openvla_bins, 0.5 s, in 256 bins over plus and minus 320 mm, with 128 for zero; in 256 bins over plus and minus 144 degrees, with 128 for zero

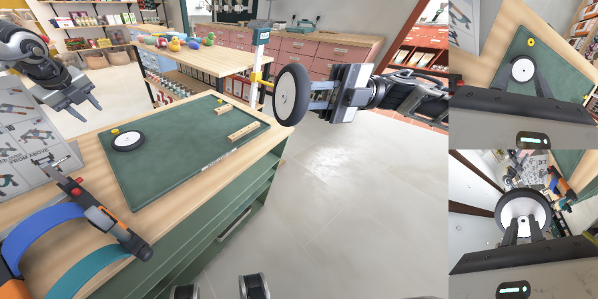R 149 -107 311, -99 7 -8, 3 88 48, 23. L -420 -117 479, -14 41 90, 52 -75 42, 46. Base. Head -7 43. Camera 405, 0 -73 -69

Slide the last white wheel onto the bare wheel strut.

128 128 128 128 128 128 0 127 128 128 128 128 128 106 128 128 124 128 128
